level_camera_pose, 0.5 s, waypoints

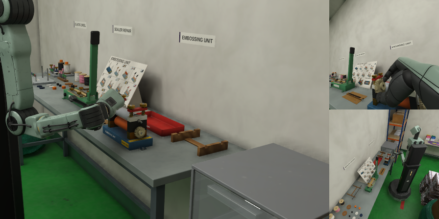R -225 370 1373, -27 50 82, 63 -56 54, 22, tips 18 26 149, 20 82 150, 8 54 76, -14 51 68. Base. Camera 534, 1 26 96, 100 -3 0
R444592593473550582563444554022t500500500i500500500m500500500r500500500 B500500500

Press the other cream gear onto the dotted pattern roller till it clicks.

R461603572484543589574446539008t502519496i503481495m500499500r500499500
